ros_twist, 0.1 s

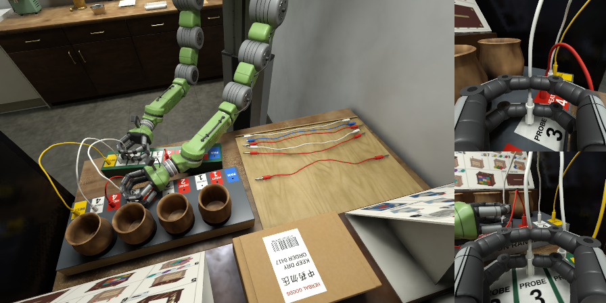R 722 4 960, 90 43 1, 43 -90 1, 0, tips 19 -5 130, 18 6 130, -18 9 128, -18 -11 128. L 835 129 962, 95 -30 -6, -31 -95 -2, 0, tips 19 5 130, 18 -6 130, -18 -10 128, -18 10 128. Base. Camera 920 604 1544, -53 -40 -75, -56 82 -4

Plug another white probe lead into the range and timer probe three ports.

right_twist: {linear: {x: -0.003, y: -0.001, z: 0.002}, angular: {x: 0.00, y: 0.00, z: 0.00}}
right_gripper: {position: 0.000}
right_thumb: {thumb_x: 0.000, thumb_y: 0.000, thumb_z: 0.000}
right_index: {index_x: 0.000, index_y: 0.000, index_z: 0.000}
right_middle: {middle_x: 0.000, middle_y: 0.000, middle_z: 0.000}
right_ring: {ring_x: 0.000, ring_y: 0.000, ring_z: 0.000}
left_twist: {linear: {x: 0.000, y: 0.000, z: 0.000}, angular: {x: 0.00, y: 0.00, z: 0.00}}
left_gripper: {position: 0.000}
left_thumb: {thumb_x: 0.000, thumb_y: 0.000, thumb_z: 0.000}
left_index: {index_x: 0.000, index_y: 0.000, index_z: 0.000}
left_middle: {middle_x: 0.000, middle_y: 0.000, middle_z: 0.000}
left_ring: {ring_x: 0.000, ring_y: 0.000, ring_z: 0.000}
cmd_vel: {linear: {x: 0.000, y: 0.000}, angular: {z: 0.00}}
